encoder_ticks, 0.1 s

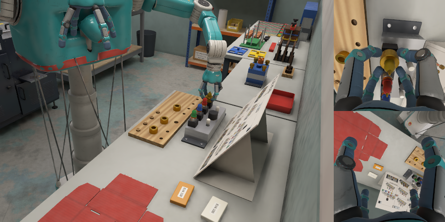R joints 97 60 -62 103 111 -104 -22, 416 -199 1242, 0 0 -100, 0 100 0, 126, tips 0 -73 123, 72 0 123, 0 72 123, -72 0 123. L joints 52 66 -68 98 -103 73 109, 441 360 902, 0 0 -100, 41 91 0, 39, tips 0 26 123, 26 0 123, 0 -26 124, -26 0 123. Torso joints 541. Base. Camera 1009 -571 1434, -57 65 -50, 73 68 6
3150,2726,1337,3218,3307,866,1798,126,0,-73,123,72,0,123,0,72,123,-72,0,123,2639,2802,1272,3164,882,2876,3283,39,0,26,123,26,0,123,0,-26,124,-26,0,123,541,0,0,2048

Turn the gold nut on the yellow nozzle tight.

3150,2726,1337,3218,3307,866,1798,126,0,-73,123,72,0,123,0,72,123,-72,0,123,2622,2796,1299,3163,870,2892,3603,37,0,24,123,24,0,123,0,-23,123,-24,0,123,541,0,0,2048
